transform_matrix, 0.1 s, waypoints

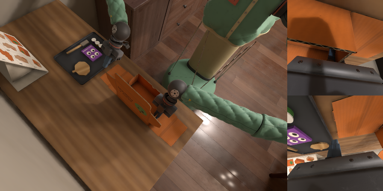R 747 -343 54, 57 -2 -82, 1 100 -2, 0. L 766 47 18, 47 -1 -88, 3 100 0, 3. Base. Camera 1078 120 866, -38 -21 -90, -67 74 11
right matrix: -0.823 0.012 0.568 0.747 0.000 1.000 -0.020 -0.343 -0.568 -0.016 -0.823 0.054; gripper: 0.000
left matrix: -0.880 0.032 0.474 0.766 0.029 0.999 -0.015 0.047 -0.475 0.001 -0.880 0.018; gripper: 0.003
base: 0.000 0.000 0.000

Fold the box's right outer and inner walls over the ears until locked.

right matrix: -0.823 0.027 0.568 0.747 0.018 1.000 -0.021 -0.347 -0.568 -0.007 -0.823 0.051
left matrix: -0.879 0.019 0.476 0.764 0.016 1.000 -0.009 0.047 -0.476 0.000 -0.879 0.005; gripper: 0.000
